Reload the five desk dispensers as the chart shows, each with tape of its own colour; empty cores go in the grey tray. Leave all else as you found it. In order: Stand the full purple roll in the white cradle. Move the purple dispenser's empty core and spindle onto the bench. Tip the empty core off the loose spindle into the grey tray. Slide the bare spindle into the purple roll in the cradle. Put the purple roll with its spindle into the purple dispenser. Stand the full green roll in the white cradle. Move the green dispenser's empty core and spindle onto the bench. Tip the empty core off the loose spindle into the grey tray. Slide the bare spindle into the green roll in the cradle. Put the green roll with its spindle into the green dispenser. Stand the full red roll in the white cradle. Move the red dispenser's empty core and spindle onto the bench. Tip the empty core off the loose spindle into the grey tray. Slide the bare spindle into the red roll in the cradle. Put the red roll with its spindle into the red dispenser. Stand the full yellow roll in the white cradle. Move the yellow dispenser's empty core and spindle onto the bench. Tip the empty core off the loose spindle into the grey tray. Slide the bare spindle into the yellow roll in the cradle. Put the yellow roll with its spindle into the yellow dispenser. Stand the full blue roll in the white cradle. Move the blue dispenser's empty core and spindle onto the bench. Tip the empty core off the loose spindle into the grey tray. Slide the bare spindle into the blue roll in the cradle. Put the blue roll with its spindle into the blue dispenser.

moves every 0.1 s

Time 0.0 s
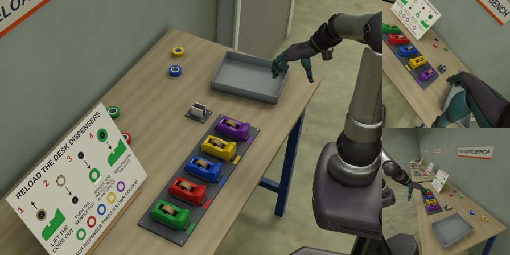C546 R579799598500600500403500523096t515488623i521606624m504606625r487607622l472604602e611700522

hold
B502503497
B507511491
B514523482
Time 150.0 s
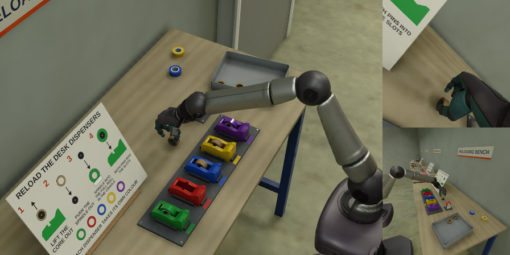C546 R478848577505600509413500550019t515523624i515571625m506544574r490540566l479539560e582763544

R523493525479499511500
R520500529479500511500l500499500
R514508522480500511500
R508514512482500511500
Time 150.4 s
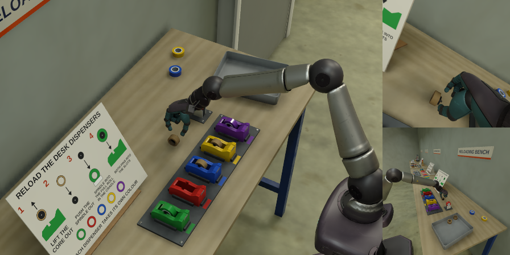C546 R484848585490598482413500550020t515523625i515571625m506544574r490540566l479539560e594765559

R503516504485500509500
R502516501489500506500
R501513500
R501512500
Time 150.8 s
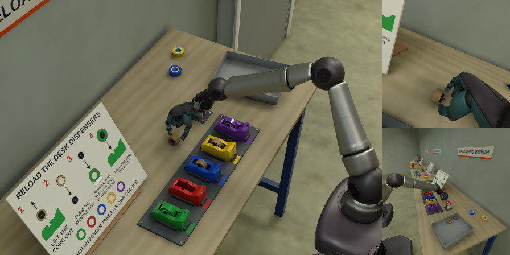C546 R484853585483594471413500549020t515523625i515571625m506544574r490540566l479539560e598771568

hold
R501504500
hold
hold
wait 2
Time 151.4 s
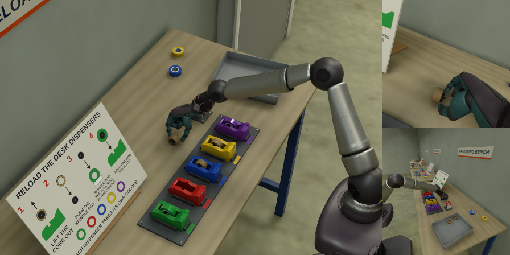C546 R484855585483594470413500549020t515523625i515571625m506544574r490540566l479539560e597772569

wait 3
R501499499
hold
hold
R500499499500501501500t500504499i500498499
R500499499500502501500t500506499i500495499m501500497r500500498l500501498
R500499498t500503500i500499500m501500500r499500500l501500500
R500500498t500503500i500497500m500500498r500500498l500500498
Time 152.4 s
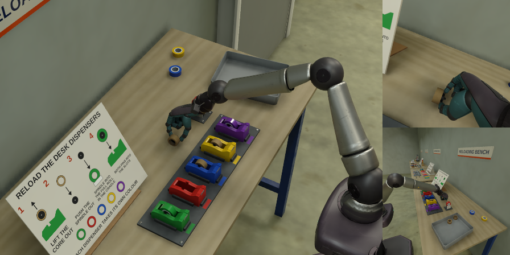C546 R484854585482594471414500551014t515527624i515568625m506544573r490540565l478539559e597771568

Rt500498501i500502501m500500502r500500501l500500501
Rt500498500i500500501
hold
Rt500506500i500495500r500500501
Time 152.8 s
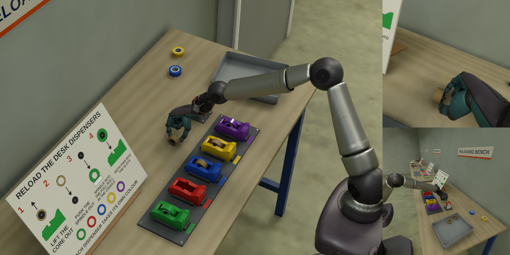C546 R484855585482594471414500551016t515525624i515569626m507543574r490540566l478539560e597771568

Rt500505500i500493500
Rt500505500i500493500
Rt500501499i500498499
Rt501506499i501494498m500500498r500500499l501500499
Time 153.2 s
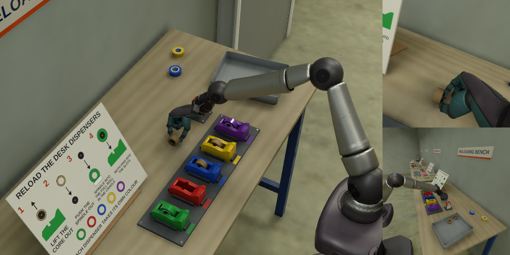C546 R484855585482594471414500551011t515528624i515565626m507544574r490540566l478539560e597771568

Rt501506498m500500497r500500497l501500497
hold
Rm500500497r500500497
Rt500505499m500500497r500500497l500500498
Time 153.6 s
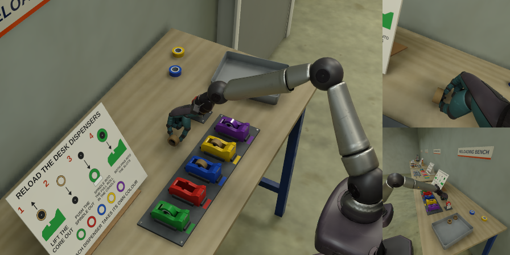C546 R484855585482594471414500551010t515530624i516564626m507544571r490540563l479539557e597771568

Rm500500497
hold
Rm500500498r500501499l500501499
R501495500497500501500t501507498i500493498m500500498r500501499l500501499
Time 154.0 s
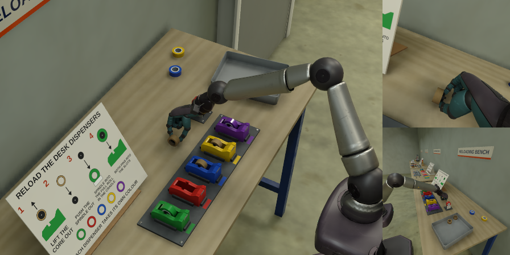C546 R484855585482594471414500551010t515529624i516564626m507544568r490540561l479540555e597771568

R502488501494500502500m500500498r500501498l500501498
R506478505492500503500i501493498m500501498
R511468510493501503500i501495499m500501498r500501498l500501498e522501512
R518458516e527495507
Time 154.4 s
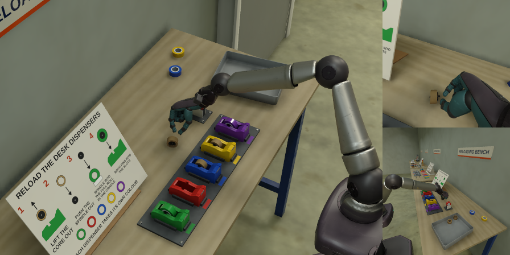C546 R485848586480591464414501551000t516536622i516558624m507545566r490541559l478541553e601772571

R523452521498501501500t499498502i499501502m499499509r500499507l501498506e528490501
R519464516t499498502i499501502l501498507
R511480509t500500502i500499501
Rt500503501i501495500l500500502
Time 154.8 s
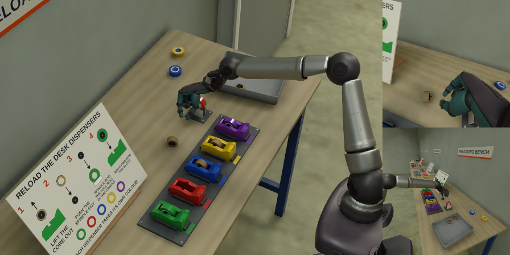C546 R491836592478590463415501552001t515535624i516558626m506543574r490540566l479539559e609769571

Rt500505500i501494500
Rt500506500
R500499499t500497500i500501500
R497499495501496499500t500483500i498520500
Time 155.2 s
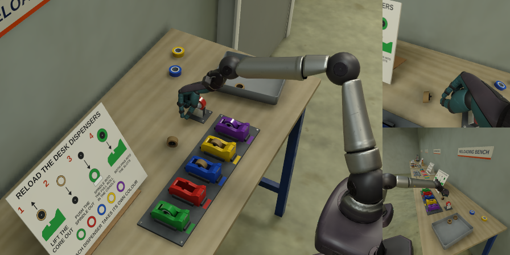C546 R491836592479590463414501552000t515537625i517554626m506544574r490540566l479539559e609769571

R492499489502490498500t500478500i499521501
R486499483503484496500i499519499
R482500479504480495500
R481503479505479495500
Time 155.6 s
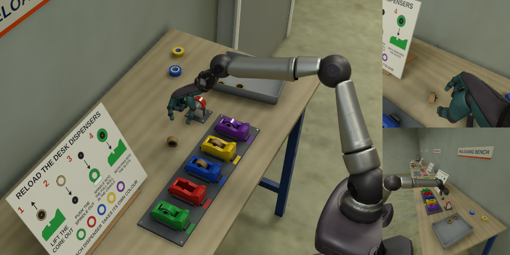C546 R486836586490592463406504535027t515518625i515576625m506544575r490540566l479539559e604773573

R482508479505478495500
R485513483504479495500
R488517486503481495500
R492521490503486497500
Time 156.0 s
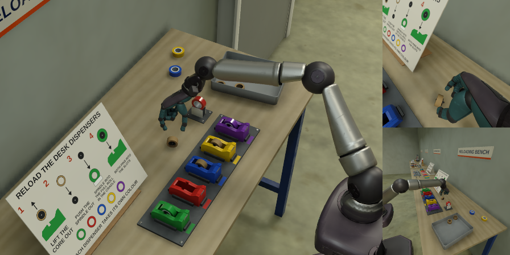C546 R481841581505594467401509511028t515517625i515576625m506544575r490540566l479539559e593780575

R496523493502491498500
R499522496
R500519499
R501513500
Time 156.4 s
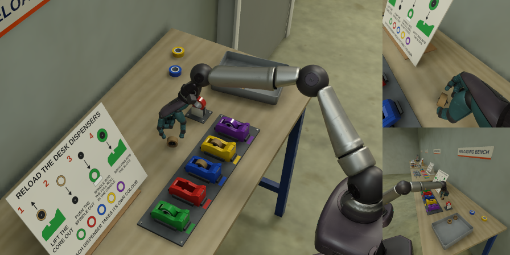C546 R481848579508595468401510506028t515517625i515576625m506544575r490540566l479539559e590784576

hold
R501501500
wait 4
R500501497505500500500
R500503493511501499500
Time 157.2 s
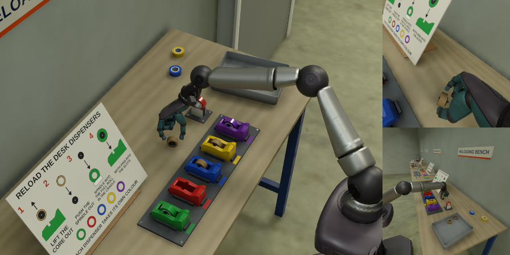C546 R481849580507595469401510506028t515517625i515576625m506544575r490540566l479539559e590785576

R499505489518501498500
R499506486522501498500
R499506485523501500500
R500506483523500502500e495471466
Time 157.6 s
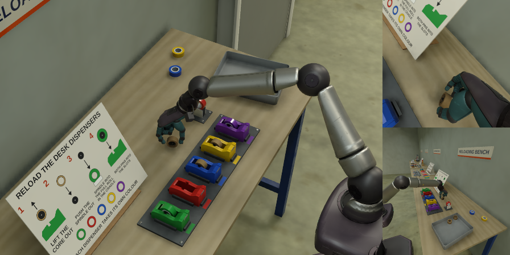C546 R480852576509599492401510510028t515517625i515576625m506544575r490540566l479539559e588775567

R500505483522500504500e495473465
R497504485521500505500
R488502490517499504500
R480500496514499503500
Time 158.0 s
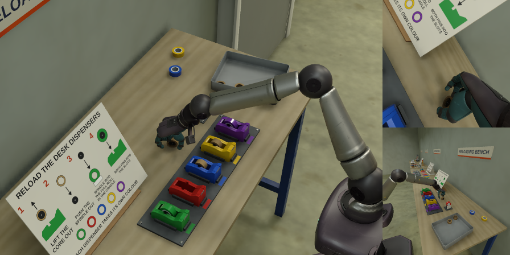C546 R478854572505598517401503511028t515517625i515576625m506544575r490540566l479539559e585767555

R479499502509499502500
R485500505506500502500
R493499506503500501500
R499499505
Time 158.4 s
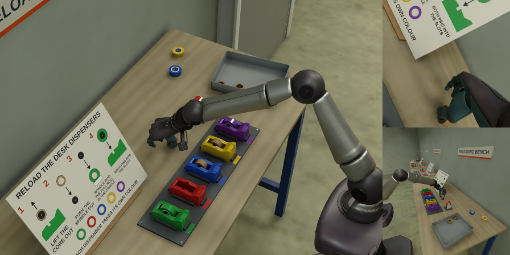C546 R472854574503597526401500511028t515517625i515576625m506544575r490540566l479539559e580769551

R501499504
R502500503
R501500503
R501501503
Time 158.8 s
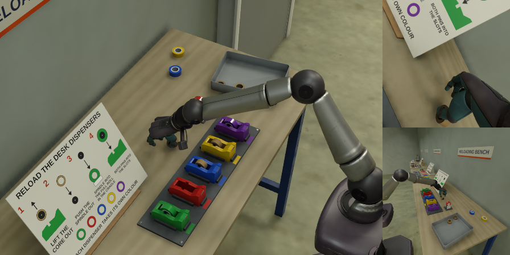C546 R472854575503597526401500511028t515517625i515576625m506544575r490540566l479539559e580769552

hold
R502500503
hold
R502499501t500506500i500496500
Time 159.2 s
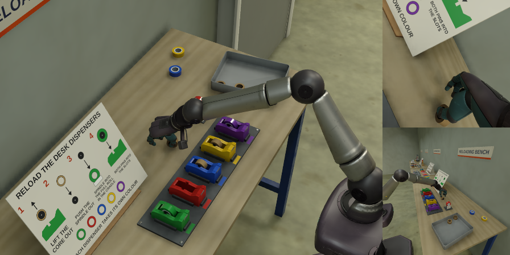C546 R472854576503597526401500511028t515517625i515576625m506544575r490540566l479539559e580769552

R503496498498500500500
R507492496496500501500i500496500
R515483495490500501500i500499500
R522476497484500502500t500506499i500495500m500500498r500500499l500500499
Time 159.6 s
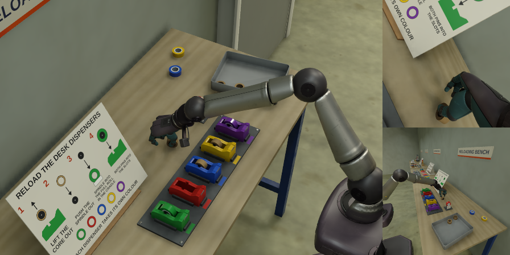C546 R473853575503597523401500511021t515522625i516573625m506543574r490540566l479539559e583768554

R523476509480500502500t500502499i500499500m501500500r499500500l501500500
R518483521478500502500t500506499i500495499m500500498r500500499l500500499
R512493532476500502500t500497500i499500500m500500501r500500501l500500501
R508500534476500503500
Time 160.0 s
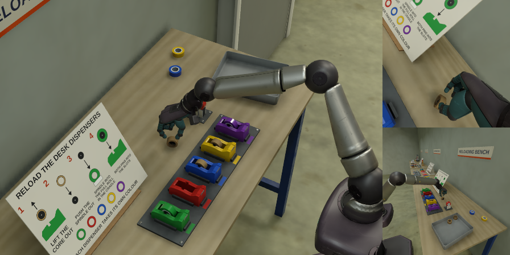C546 R480846578500600497401500511015t515527624i515569625m506543573r490540565l479539559e592772566

R505508526477500503500
R503513514479500503500
R501516504483500502500
R501515500488500501500e501526518
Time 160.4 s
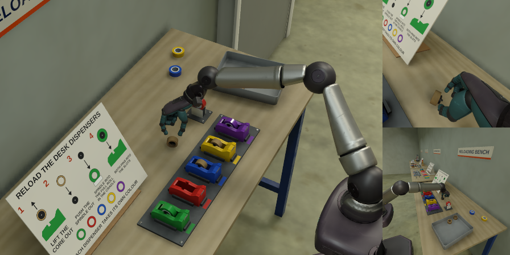C546 R481850584497596471401500511019t515523624i515571625m506543574r490540566l479539560e595784579

R501514499
R501512500
R500508499
hold
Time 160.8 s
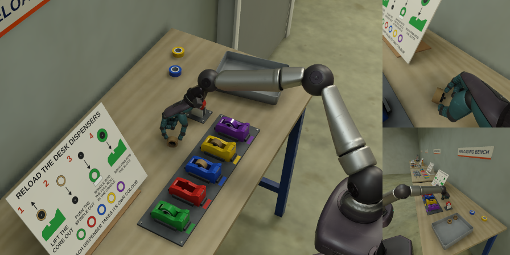C546 R481854584496594466401500511019t515523624i515571625m506543574r490540566l479539560e595789582

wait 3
R501499500
hold
hold
R501499499t500502500i500498500
R501499498499499500500t500504499i501495499m500500498r500500497l500500498
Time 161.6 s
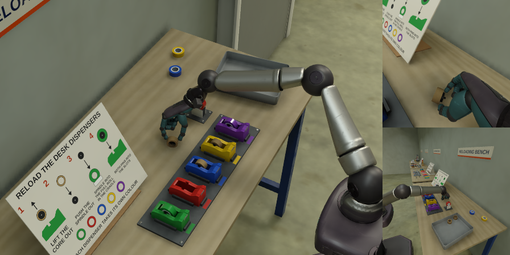C546 R481854584496594466401500511018t515524624i515570625m506543574r490540566l479539560e595789582

Rt500501500i500498500m500501500r500500499l500500499
Rt500504500i500496500m500500498r500500498l500500498
R500500499t500500501i500500501m500500501r500500501l500500501
Rt500503500i500496499m500500499r500500499l500500499
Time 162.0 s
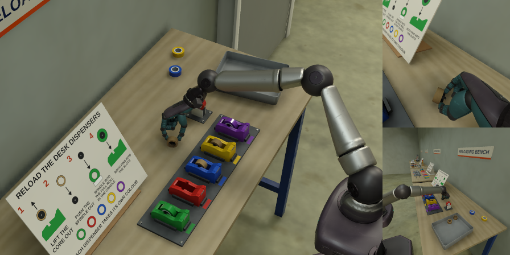C546 R481854584497594465401500510014t515526624i515567625m506543573r490540565l478539559e595789582

Rt500503500i500495500m500500502r500500502l500500501
Rt500504500
Ri500500501
Ri500498499r500500499
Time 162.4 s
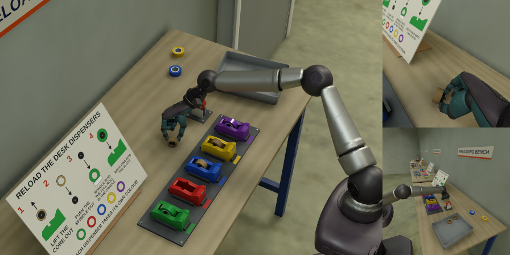C546 R481854584497594466401500510011t515528624i515565626m506543574r490540566l478539559e595789582

Rt500503499i500496498m500500497r500500497l501501498
Rt500505499i500493498
Rt500506499i501494499m500500497r500500497l501500497
Rm500500497r500500497l500500498
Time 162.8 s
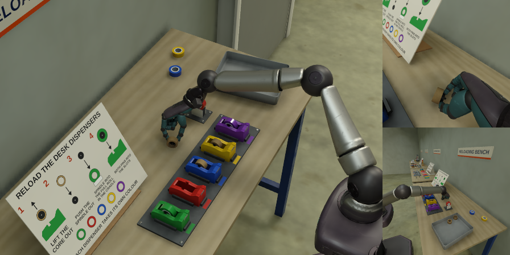C546 R481855584497594466401500510010t515529624i515564625m506543571r490540563l479540557e595789582

Rm500500497l500500498
Rm500500497r500501498l500501498
hold
hold
R502492500496500501500t501507498i501493498m500501499r499501499l500500499
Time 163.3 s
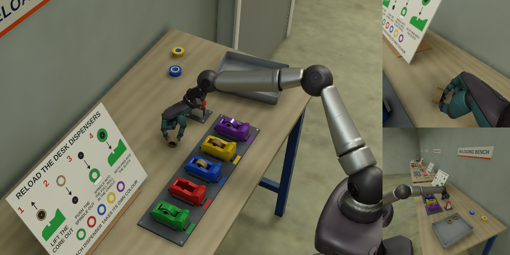C546 R481855584497594466401500510010t515529625i516564625m506543568r490541560l479541554e595789582

R503483502493500501500m500501498r499501498
R507473507492501501500l500500498
R513465513493503501500t501507498m500500498r500501498
R520456519496504500500
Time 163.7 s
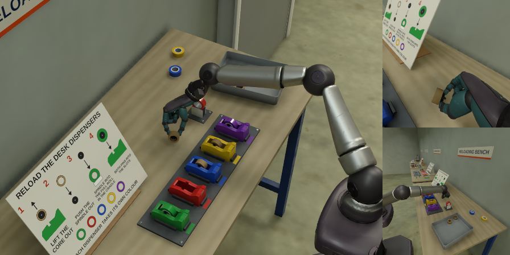C546 R483847585495591458401500511010t515529624i516564625m507544566r490542558l478541553e597789583

R525450523498505500500t501506499i500494499
R528445526500506500500t501504499i500496499r500500501l500500501
R530446527501506500500m500500502
R532449529501506500500r500499502l501500502
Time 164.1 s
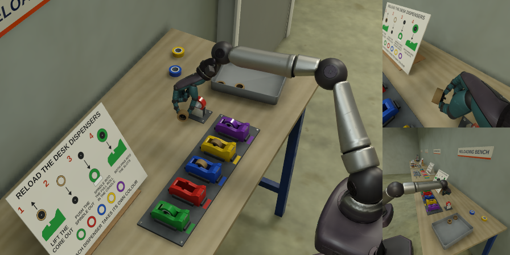C546 R491829594492590458402500518010t515529624i515564625m507544565r490542559l478541553e605781581

R535455533501506500500
R540466538500507499500e525491500
R544476542500507499500e527496503
R547486544500507499500
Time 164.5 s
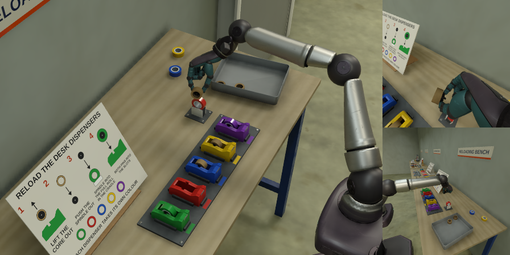C546 R504816607489591459403500526010t515529624i515564625m507544567r490541560l479541554e614776580

R548493545501506500500
R548498545501506500500
R548499546501506500500
R548500546500506499500
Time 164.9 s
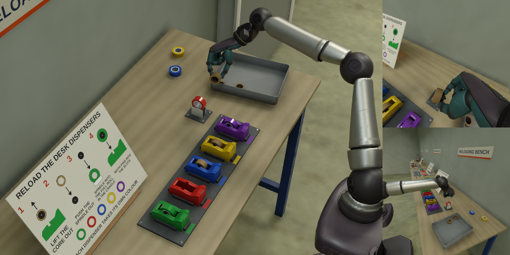C546 R521815623486591461406500533010t515529624i515564625m507544567r490541560l479541554e624776581

R548501546500506499500
R548506545501506500500
R547512544501506500500e519515510
R545521541501507500500
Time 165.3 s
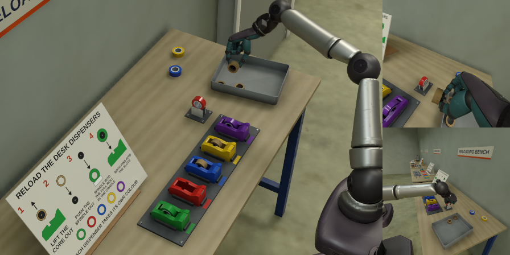C546 R538816639483591463409500540010t515529624i515564625m507544567r490541560l479541554e630780583

R542530539501506499500
R539538536501506499500
R535543533501506499500
R532545530504506498500
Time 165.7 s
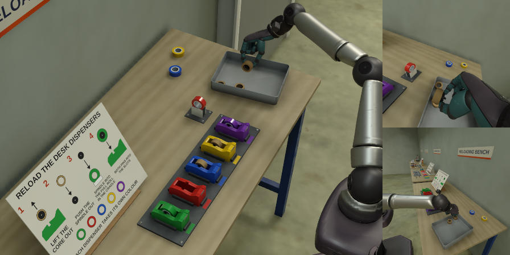C546 R551829653481592464412500547010t515529624i515564625m507544567r490541560l479541554e636786587

R528544525507506497500
R519536515512504494500
R509527505517502491500
R501519497520500489500
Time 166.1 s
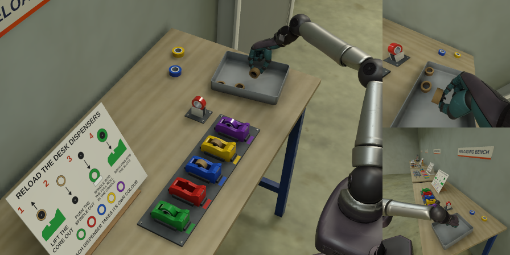C546 R559843660486596476415500552010t515529624i515564625m507544567r490541560l479541554e641787587

R498516495521500488500e502477485
R498514494520500489500t500506499i501494499e498476484
R498510494520500489500e493474482
R498505494520500489500i501493498r500501499l500500499
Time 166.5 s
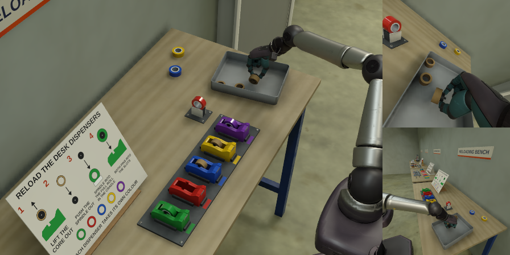C546 R559848660499600500414499552010t515529624i515564626m507544567r490541560l479541554e640779582

R497501494519500489500m500500499
R498497496517500491500t500505499i501494498
R500495498513500493500t500505499i500496499m499500500
R503493502509500495500m500500501r500499501l500500501
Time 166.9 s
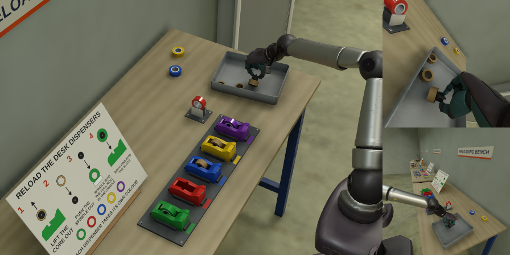C546 R558848659511597521414499551010t515529624i515564625m506544566r490542559l479541553e635770575

R505491505506500497500
R505490508504500498500m500500501
R505490508
R504494505501500499500
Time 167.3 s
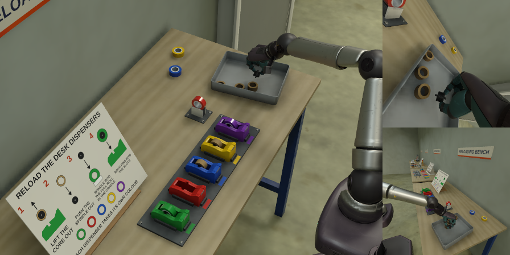C546 R560845662514595526414498551010t514529624i515564625m506544567r490541560l478541554e634768573

hold
hold
hold
R496485496
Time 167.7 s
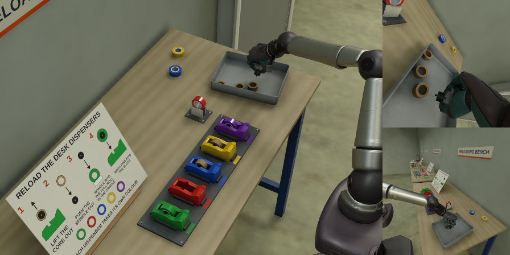C546 R561845663514595526414499551010t514529624i515564625m506544567r490541560l478541554e634768573

R490472492499500501500
R475464483496500503500
R461468474493501505500
R450475468491501506500
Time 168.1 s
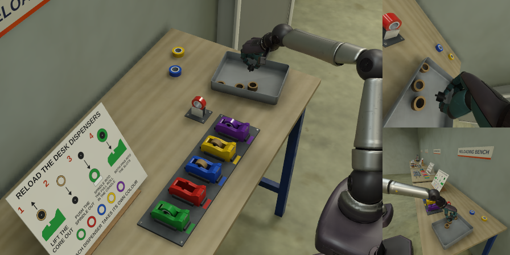C546 R551834657511597521415498552010t514529624i515564625m506544567r490541560l478541554e631766571

R446482464490501506500e478499499
R445491464490501506500e477502502
R445499463490501507500e476505503
R445508464490501507500e474507505
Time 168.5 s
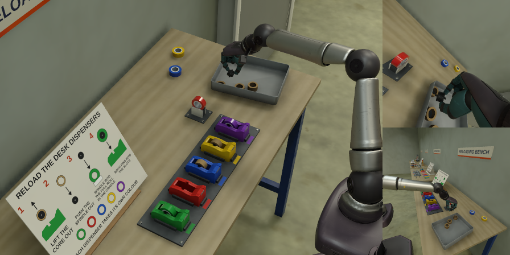C546 R531832644504600509415498553010t514529624i515564625m506544567r490541560l478541554e623766571

R447516465490501507500e474509506
R452521468491501506500e475511507
R459524472492501505500e478511507
R469522475494501504500e482508504
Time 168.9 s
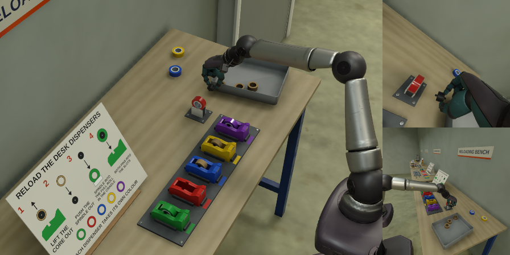C546 R514839633497600498416498555010t514529624i515564625m506544567r490541560l478541554e614769573

R478517478e487504500
R486511481e491500497
R490507484t502505499m500500501e493499496
R495503490
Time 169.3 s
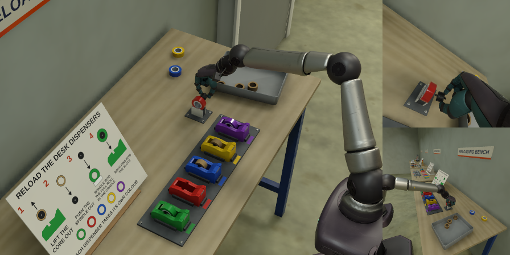C546 R509844627495600496416498555010t515529624i515564625m506544568r490541560l478541554e610770573

hold
hold
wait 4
R500499498
R499499496500499500500
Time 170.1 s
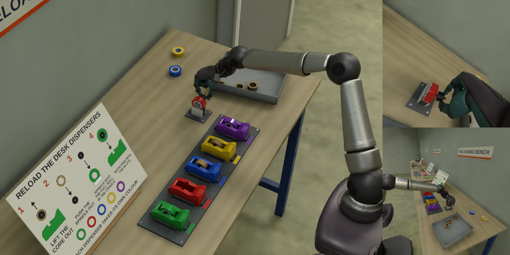C546 R508844626495600497416498555010t516529624i515564625m506544568r490541560l478541554e610770572

R498500494
R498500494
R498499495t500505499
R499499496
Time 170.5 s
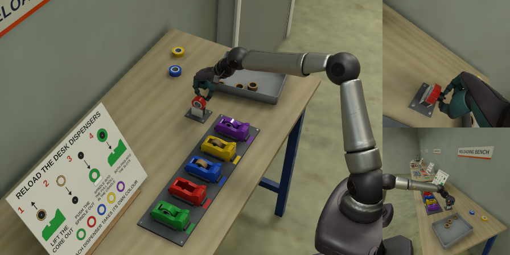C546 R508844624495600496416498554010t516529624i515564625m506544568r490541560l478541554e609769572

R500498497
R500496498
R500495498499500500500
R500496498497500501500
